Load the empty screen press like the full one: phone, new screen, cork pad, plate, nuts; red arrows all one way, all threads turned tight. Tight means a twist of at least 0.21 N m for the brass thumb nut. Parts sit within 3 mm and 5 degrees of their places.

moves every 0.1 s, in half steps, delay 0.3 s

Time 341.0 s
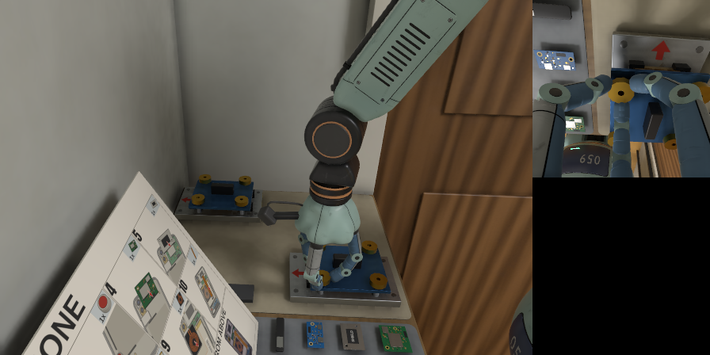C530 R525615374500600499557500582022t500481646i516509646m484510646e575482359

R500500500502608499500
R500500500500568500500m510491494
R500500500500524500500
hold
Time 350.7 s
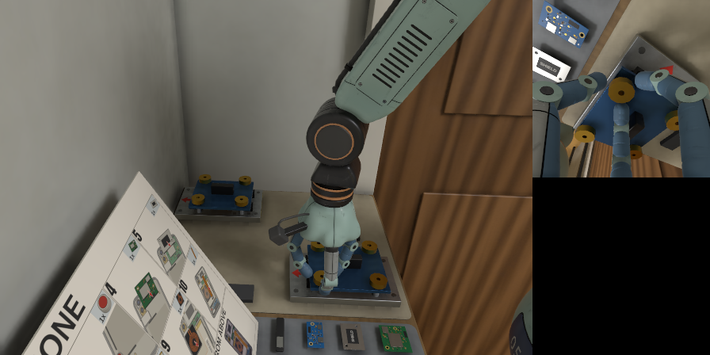C530 R525615374500600500497500600034t500475646i522512647m479513646e575482359

R500500500499526498500t500504500i495497499m501500500
R500500500500542500500t500502499i496498498m504498498
R500500500500566500500t500505497i490496495m509494495
R500500500502586499500t500507496i489495494m510493494
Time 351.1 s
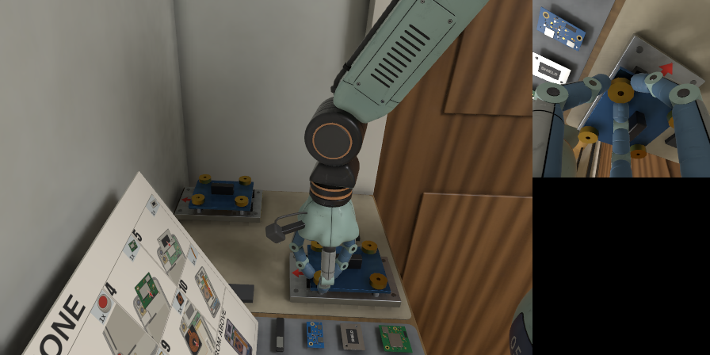C530 R525615374500600500506500600024t500479647i517510648m482510647e574482359

R500500500502594499500i489495494m510492495
R500498500502594499500t500508497i488495494m511492495
R500498500502594499500t500509496i486494493m512491493
R500498500500588500500m513491493
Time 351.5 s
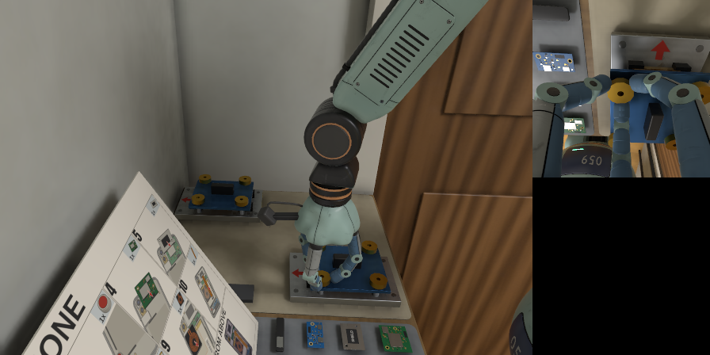C530 R525615374500600500556500583022t500480646i516509647m483510646e574482359

R500498500501554502500
R500498500500520500500
hold
hold
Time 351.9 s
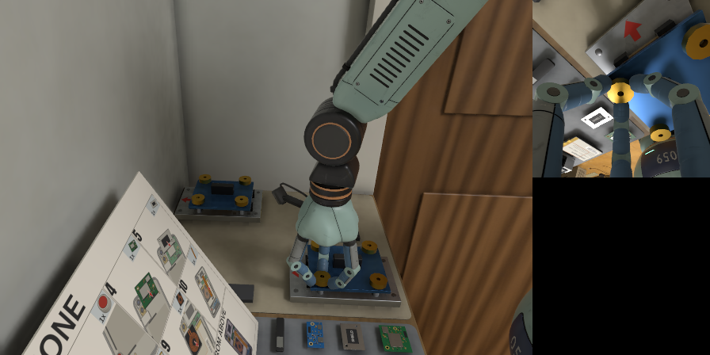C530 R525615374500600499595500530022t500480646i516509646m483510646e574482360

hold
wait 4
R500496500501494502500t500505498i493497497m507495497
R500496500501484502500t500501500i499500500m501500500
R500496500500466500500t500498500i502501500m498501500
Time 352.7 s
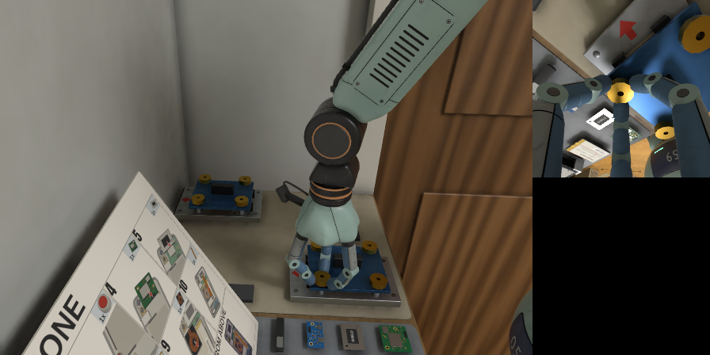C530 R525615374501600499596500527022t500480646i516509646m483510646e574482360

R500494500500444500500t500496500i504501500m497502500
R500492500500418500500m498502499
R500492500500400500500
R500496500498394501500i502502500m499501500
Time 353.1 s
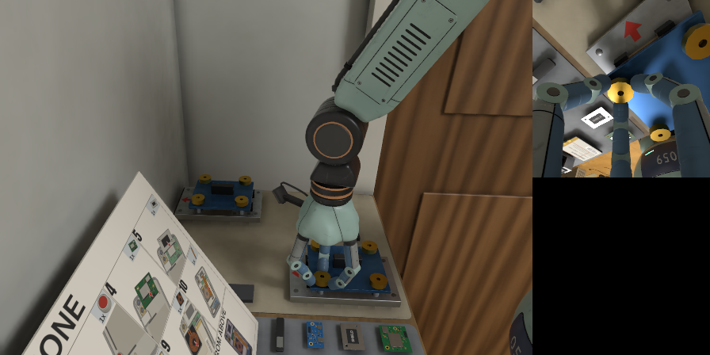C530 R525615374500600500592500540025t500479646i517510647m481510647e575482359

R500500500498390501500m499501500
R500502500500390500500
R500500500500392500500t500499500
R500500500497390499500
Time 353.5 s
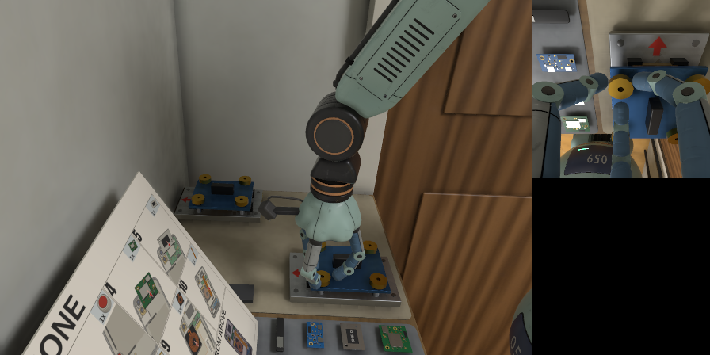C530 R525613374500600500544500590031t500476646i520511647m480512646e576481359

R500500500497392499500
R500500500498392501500
R500500500498392501500
R500500500500392500500
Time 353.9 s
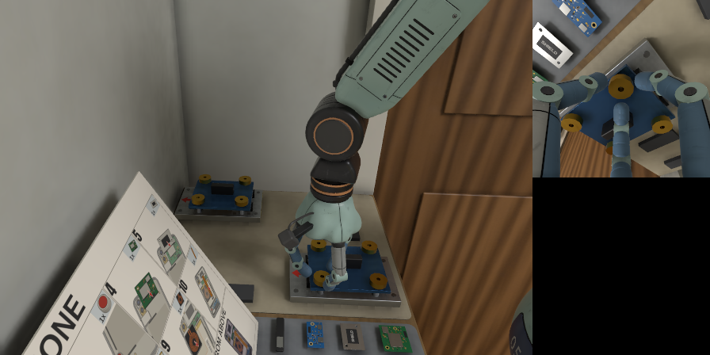C530 R525613374500600500462500593033t500475646i521512647m479512646e575481359

R500500500500392500500
R500500500498390501500
R500500500498390501500
R500500500498390501500
